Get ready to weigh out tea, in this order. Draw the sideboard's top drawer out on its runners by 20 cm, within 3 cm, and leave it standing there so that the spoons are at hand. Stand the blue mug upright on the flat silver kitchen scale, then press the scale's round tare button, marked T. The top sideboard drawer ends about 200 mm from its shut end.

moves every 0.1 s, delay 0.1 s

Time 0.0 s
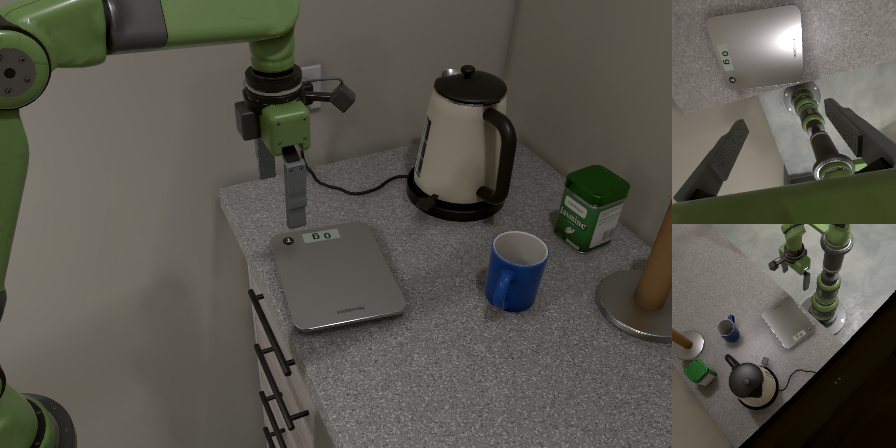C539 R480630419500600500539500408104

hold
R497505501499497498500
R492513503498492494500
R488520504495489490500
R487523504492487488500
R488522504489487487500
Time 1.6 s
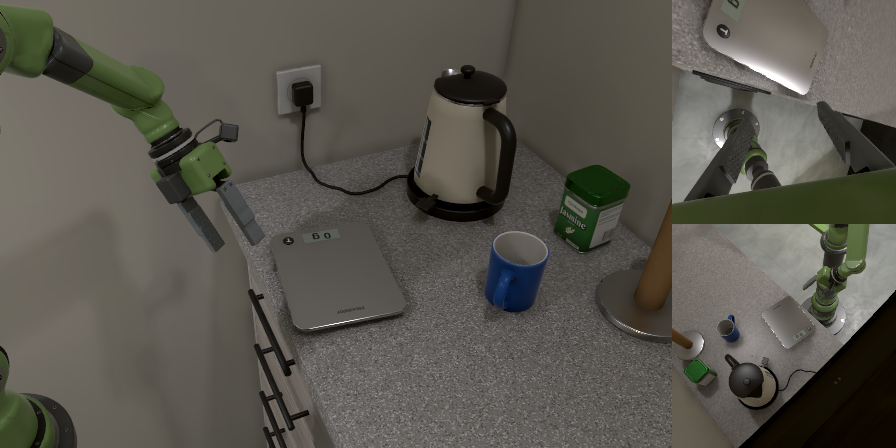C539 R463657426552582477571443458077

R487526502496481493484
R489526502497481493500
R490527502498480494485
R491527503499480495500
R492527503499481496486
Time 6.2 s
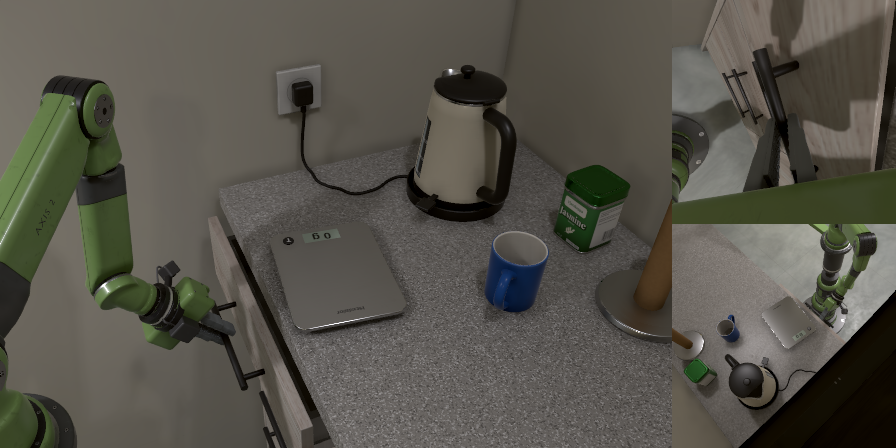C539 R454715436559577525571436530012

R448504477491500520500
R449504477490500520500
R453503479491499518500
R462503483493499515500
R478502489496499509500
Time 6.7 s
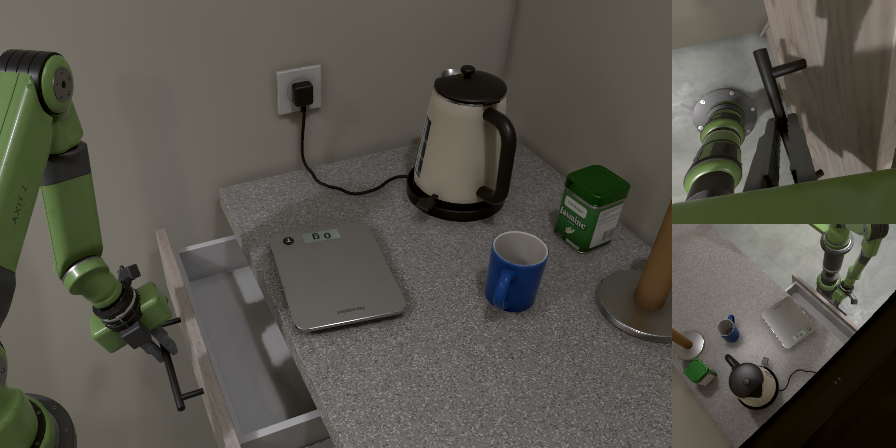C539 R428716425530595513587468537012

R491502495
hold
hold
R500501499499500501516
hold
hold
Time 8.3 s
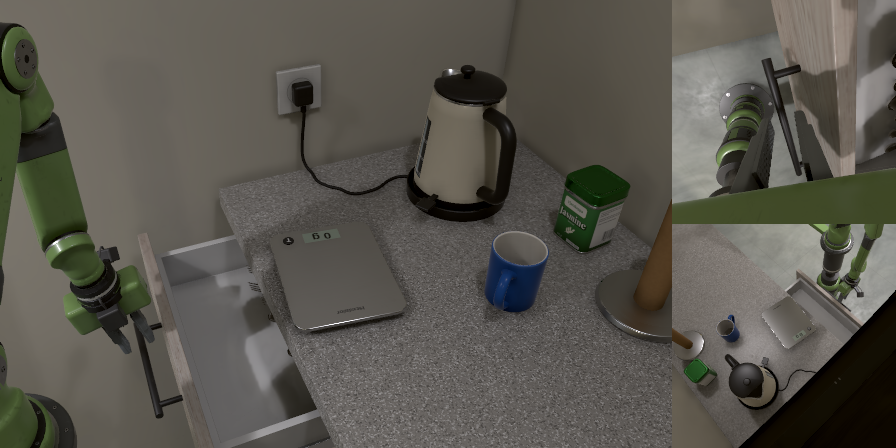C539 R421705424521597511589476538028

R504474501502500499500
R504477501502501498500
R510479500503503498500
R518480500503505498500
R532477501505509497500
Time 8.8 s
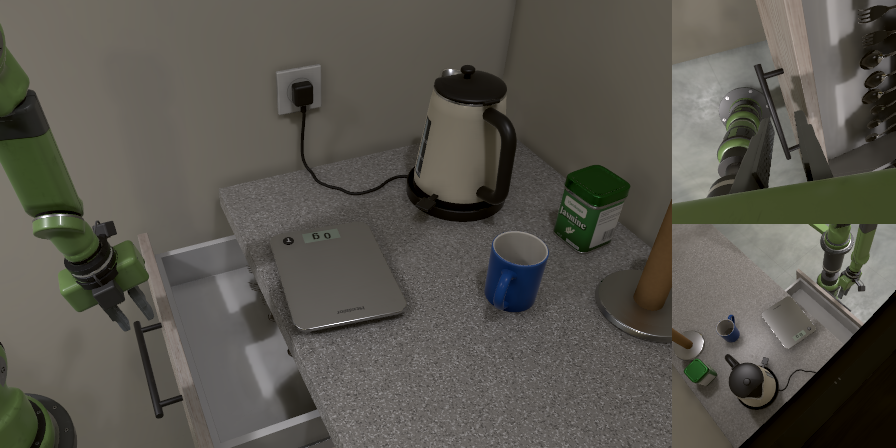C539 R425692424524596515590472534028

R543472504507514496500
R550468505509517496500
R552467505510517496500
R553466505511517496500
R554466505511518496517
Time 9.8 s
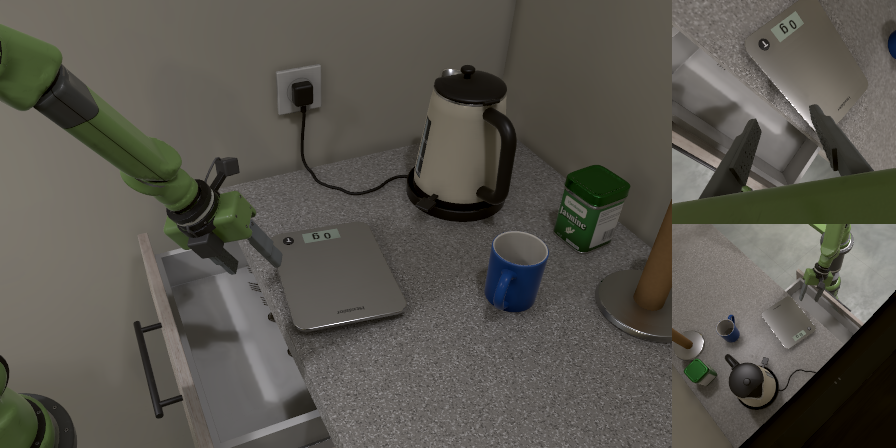C539 R473665427544586524589462475070

R562484499508518499527
R562488498508517499500
R562490497508517500500
R563492496508517501500
R562493495508517501500
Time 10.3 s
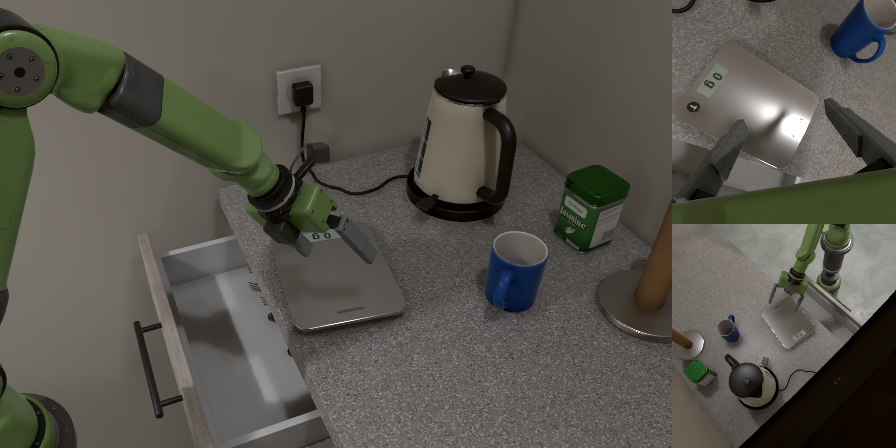C539 R505658426551583522576468443104

R562493494509516501500
R561492494510515500500
R562490495512515500500
R561489496513514501500
R560490497515513502500
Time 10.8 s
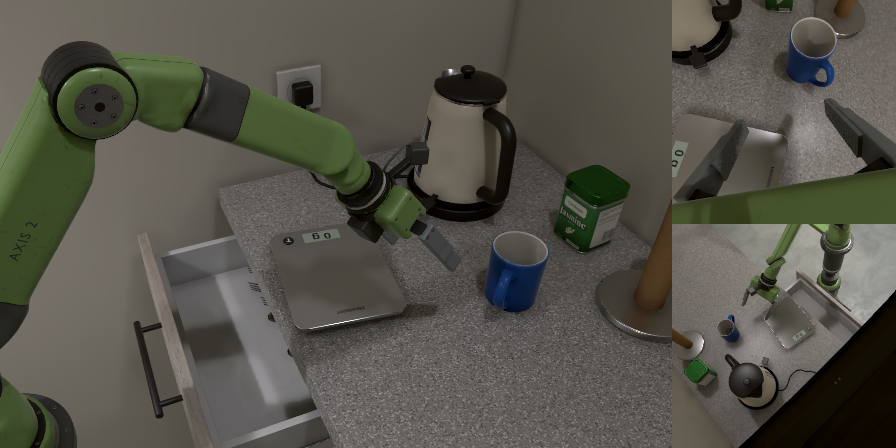C539 R532654423555580522560479423104

R556494499515512502500
R547499501514510502500
R535502502511507501500
R519503501506504501500
R508501501
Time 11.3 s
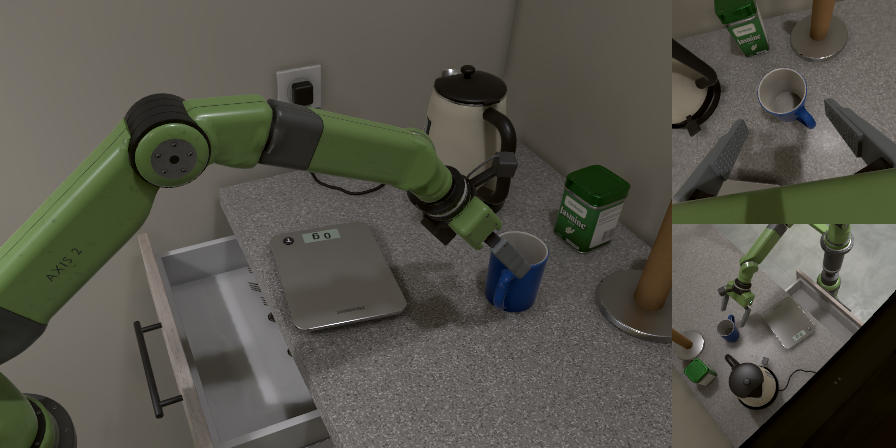C539 R555653423557577530547499412104

hold
hold
hold
R504507503
R509515506
R516525510
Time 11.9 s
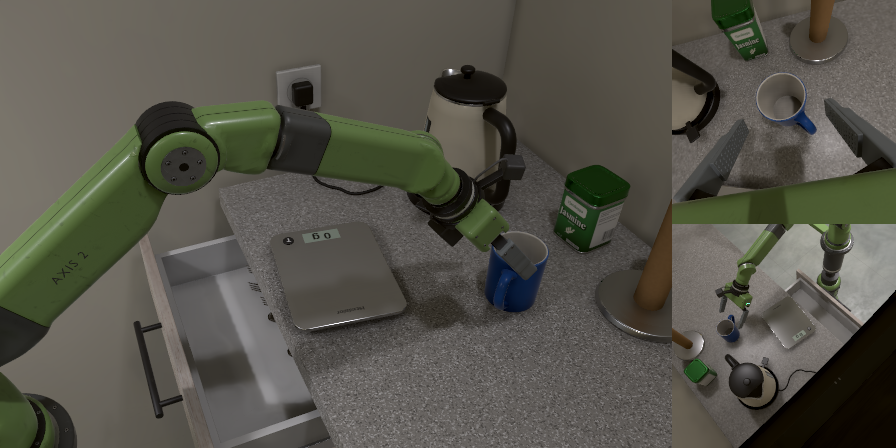C539 R556655423557577530546500411104

R521529512
R522531512
R521528511
R516522509
R512516507
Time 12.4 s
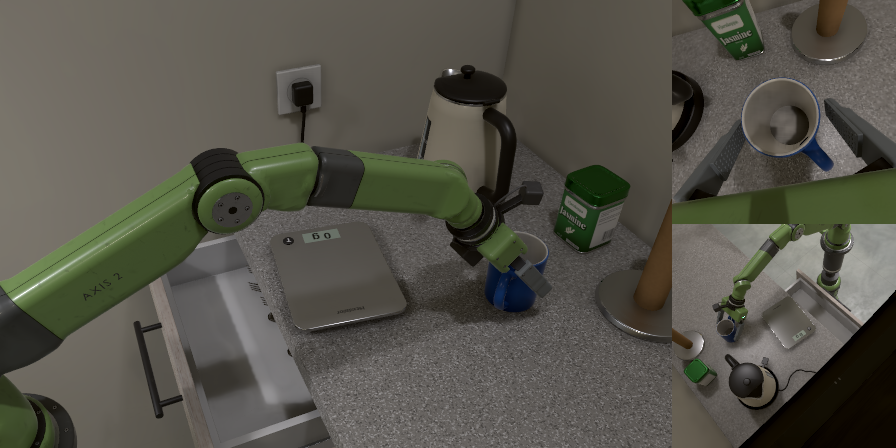C539 R567669429557577530546500411104

R507509504
hold
hold
R500500500500500500460
R500499500500500500460
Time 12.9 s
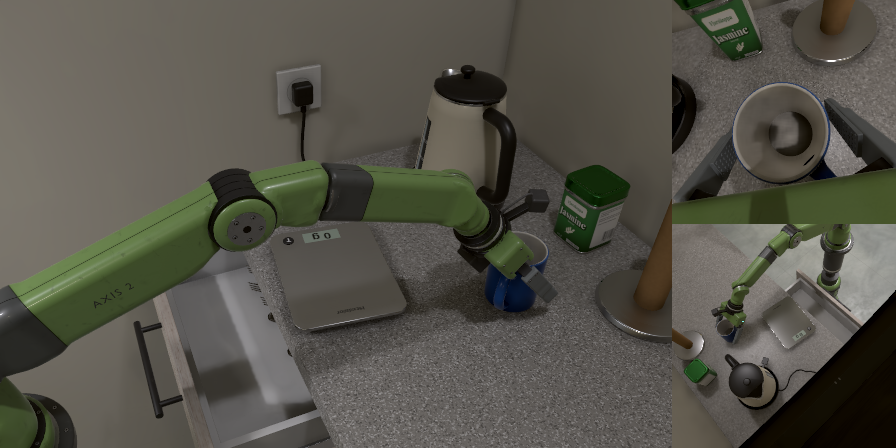C539 R568671430557577530546500411102

R500500500500500500460
R500500500500500500460
R500500500500500500460
R500500500500500500490
R500498500500500500490
R500489500500500500490
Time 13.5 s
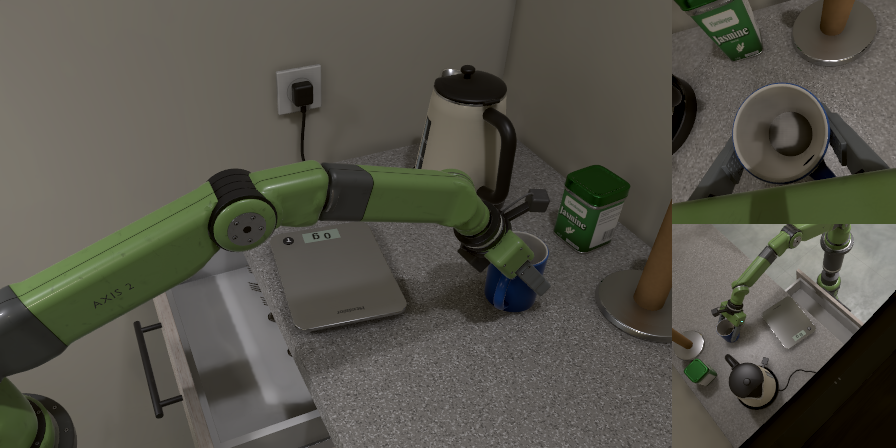C539 R568671430557577530546500411078

R500478500
R500469500
R500470500
R500479500
hold
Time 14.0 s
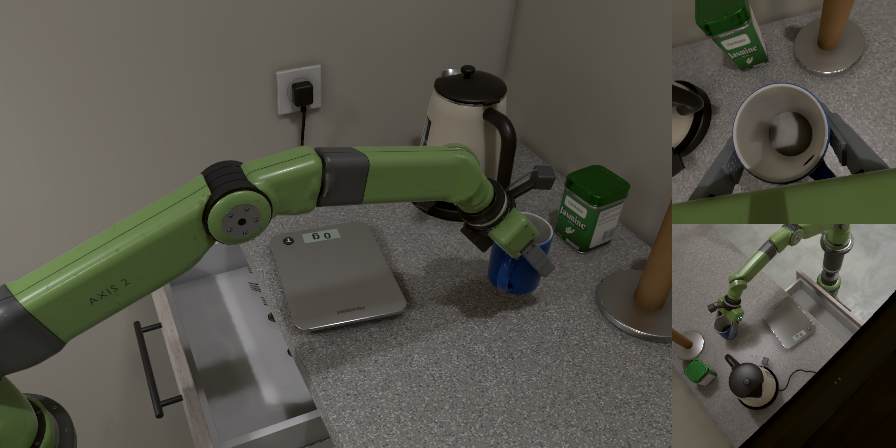C539 R568660430557577530546500411078

hold
hold
R490499501500497499500
R479498503500494499500
R468496505500492500500
R461496505500490501500
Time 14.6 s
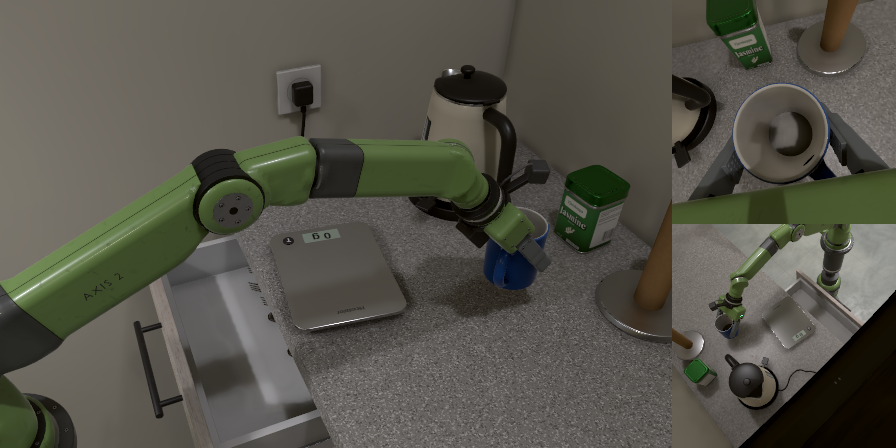C539 R564659431556576533551500414078

R455496506500489501500
R451496506500487500500
R449496507500487500500
R450497506500487500500
R452498506499488501500
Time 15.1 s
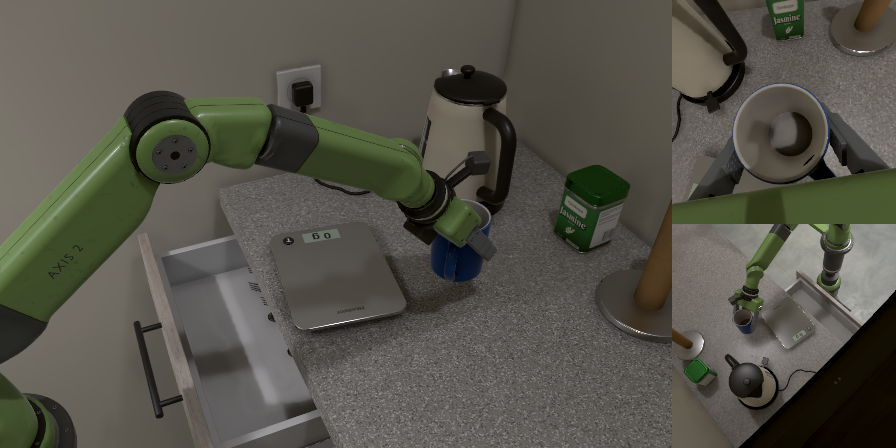C539 R544658434549576542565500424078

R453499506499488501500
R453500506500488500500
R453501506500487500500
R453502506500487500500
R453503506500487501500
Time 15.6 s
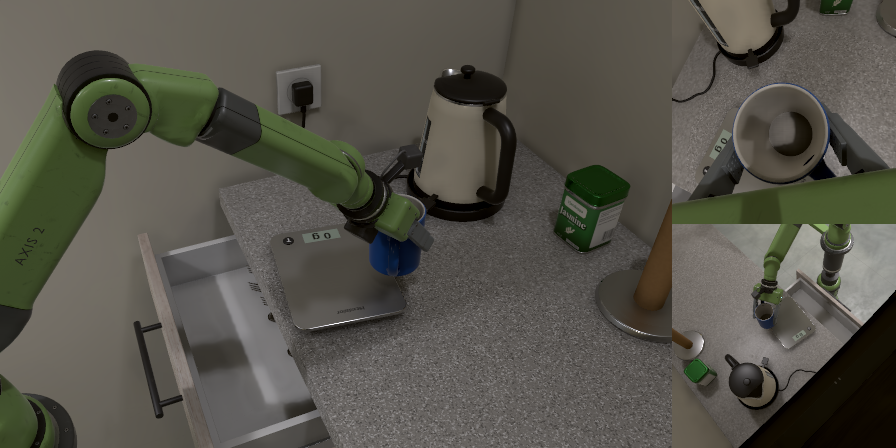C539 R519658437539577551580500440078

R456507506500488500500
R463511505500489500500
R475515503500493500500
R486517501500496500500
R495516500
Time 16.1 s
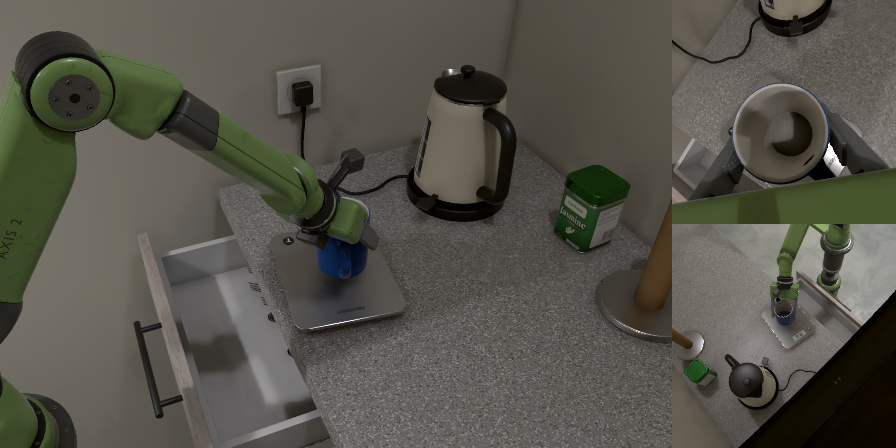C539 R502662440530576557589500454078

R499513500
R500507500
hold
hold
hold
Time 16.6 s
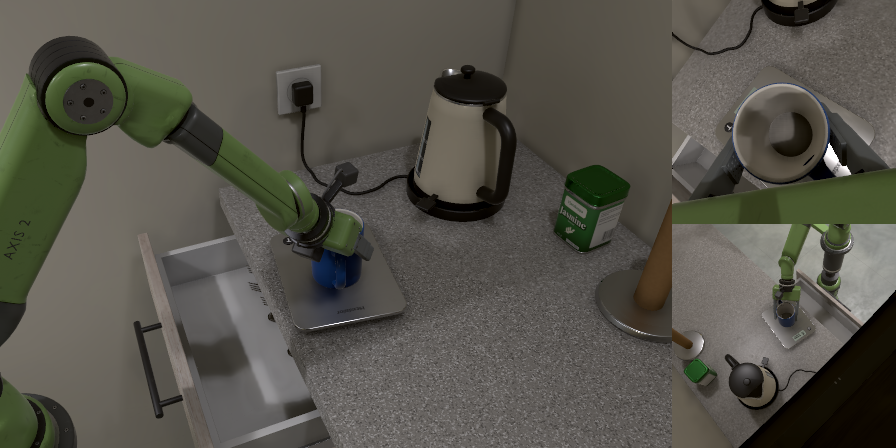C539 R501666440530576558589500454078

R499503499499500500526
hold
hold
hold
R500500500
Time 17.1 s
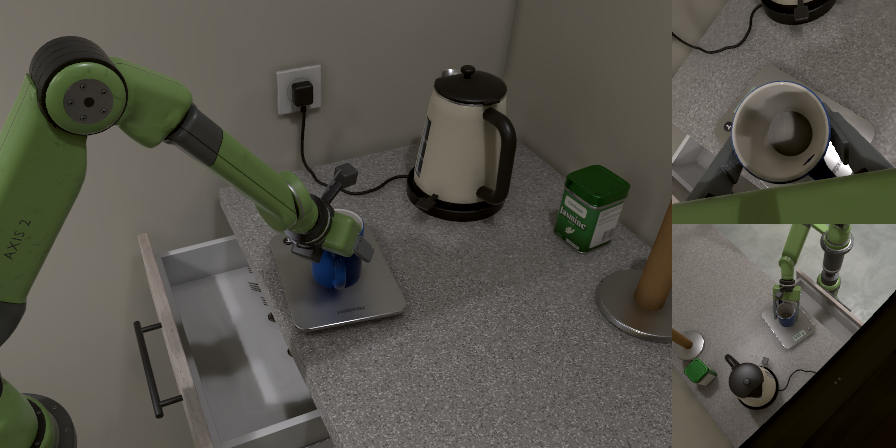C539 R501667440530577557589500454093

hold
R500494499
R499486498
R498475496
R497468494
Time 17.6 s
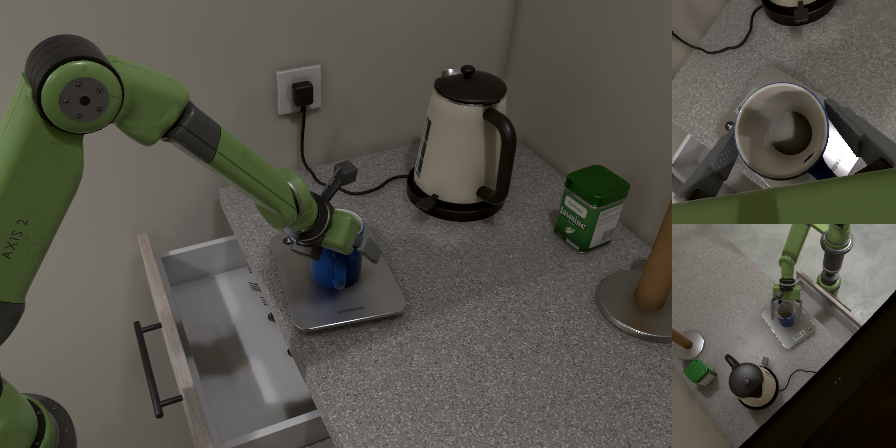C539 R500664439529577557589500455104

R496463494501501500500
R494461497501503500500
R489465504501503500478
R481474515
R475485524499499502460
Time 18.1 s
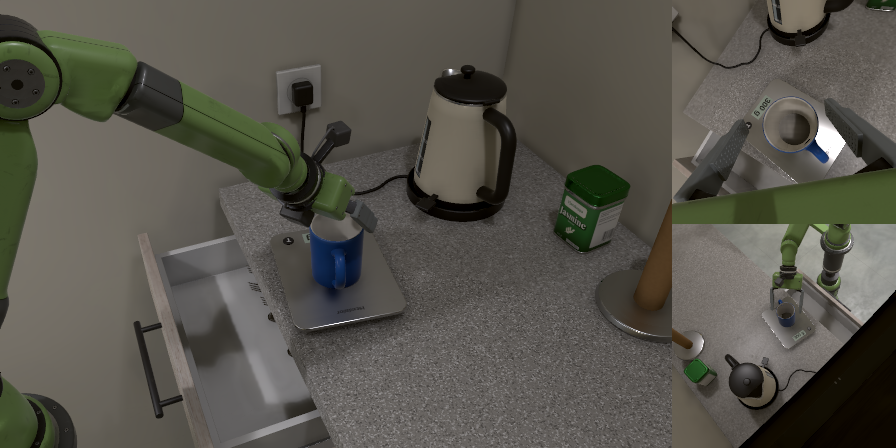C539 R497647438531576557588500452104

R472494530497498503460
R472501532497498504460
R472505533497498504460
R474511529496499504460
R477519526494501504460
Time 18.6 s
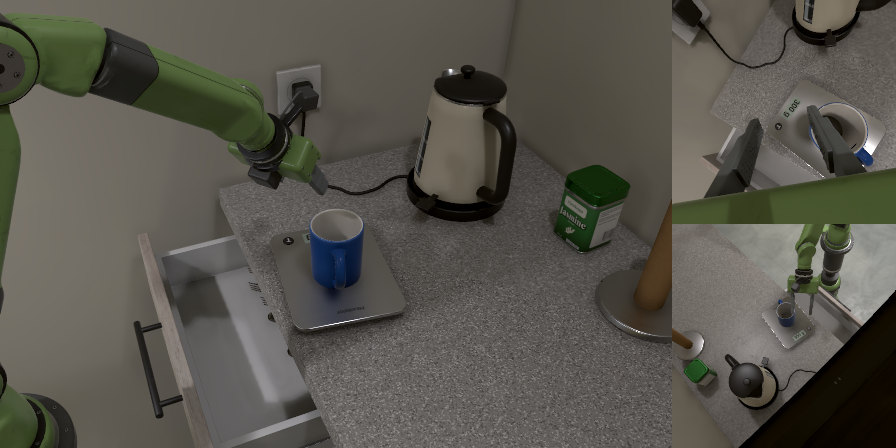C539 R484645453526580554589502454044

R483530518492503505463
R491538509491506506500
R498543499491508506500
R502544494491510505500
R504540492491510504500
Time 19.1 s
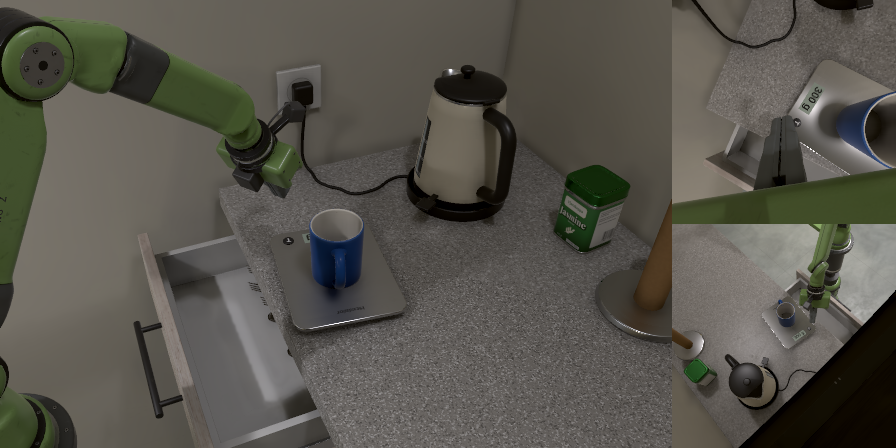C539 R478659459523588542586503448000

R505534493492509503500
R504523495494506501500
R502512497497503500500
R500503499
hold
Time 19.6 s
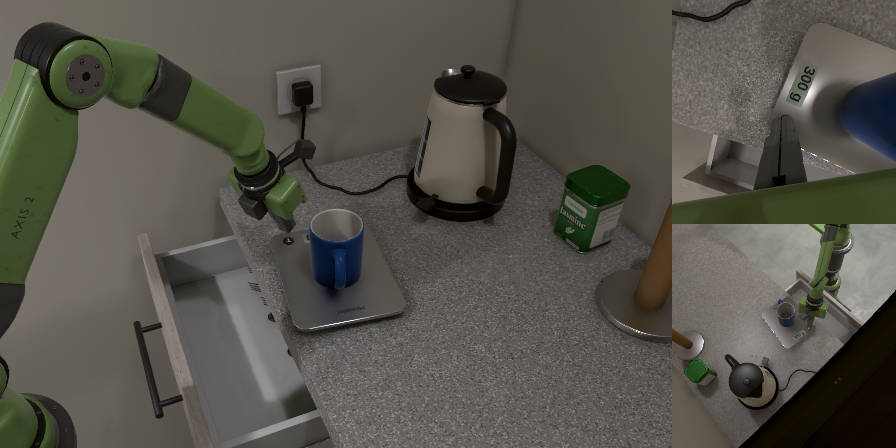C539 R480673456524593529579500438000

hold
R502506503
R504512506
R504515506
R503512504
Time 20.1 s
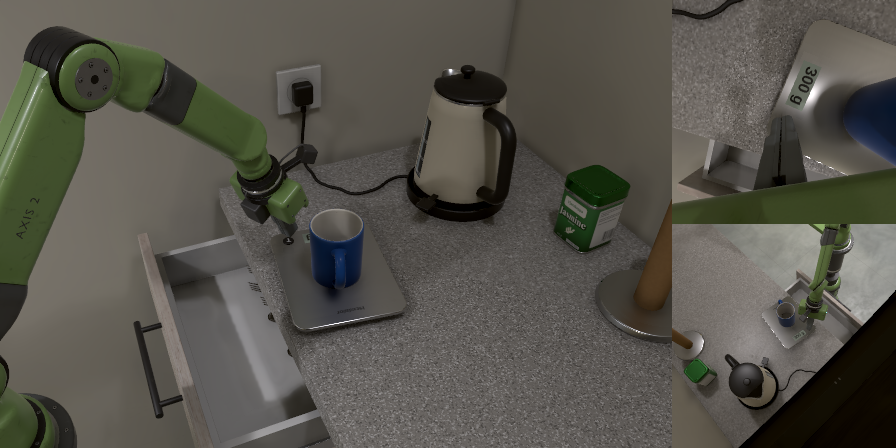C539 R481677457523593529579500438000

R501510501
R501509500
R500506500
hold
R500504500
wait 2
